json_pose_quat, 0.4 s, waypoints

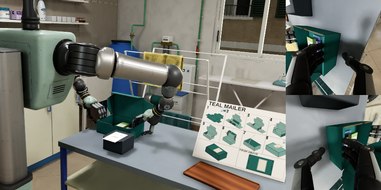R 604 -185 68, 2 65 -76, 1 76 65, 44, tips 0 -31 144, 23 31 146, 0 30 146, -23 31 147. L 608 102 68, -1 -63 -77, 1 77 -63, 48, tips 0 33 145, 23 -33 147, 0 -33 147, -23 -33 147. Base. Camera -708 -869 639, 86 44 -25, 47 -88 5
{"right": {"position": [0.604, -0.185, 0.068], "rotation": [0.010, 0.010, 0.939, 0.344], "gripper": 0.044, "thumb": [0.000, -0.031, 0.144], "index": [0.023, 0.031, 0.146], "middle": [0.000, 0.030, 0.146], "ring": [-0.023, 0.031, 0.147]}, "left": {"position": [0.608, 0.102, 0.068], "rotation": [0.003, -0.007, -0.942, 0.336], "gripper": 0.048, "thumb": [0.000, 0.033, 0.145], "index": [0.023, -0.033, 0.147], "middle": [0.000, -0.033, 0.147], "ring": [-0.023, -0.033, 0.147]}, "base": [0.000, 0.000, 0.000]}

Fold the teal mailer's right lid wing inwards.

{"right": {"position": [0.605, -0.193, 0.082], "rotation": [0.019, -0.002, 0.946, 0.323], "gripper": 0.036, "thumb": [0.000, -0.032, 0.144], "index": [0.023, 0.014, 0.143], "middle": [0.000, 0.022, 0.145], "ring": [-0.023, 0.025, 0.147]}, "left": {"position": [0.608, 0.103, 0.052], "rotation": [0.005, -0.006, -0.944, 0.329], "gripper": 0.035, "thumb": [0.000, 0.032, 0.145], "index": [0.023, -0.029, 0.146], "middle": [0.000, -0.027, 0.146], "ring": [-0.023, -0.028, 0.147]}, "base": [0.000, 0.000, 0.001]}
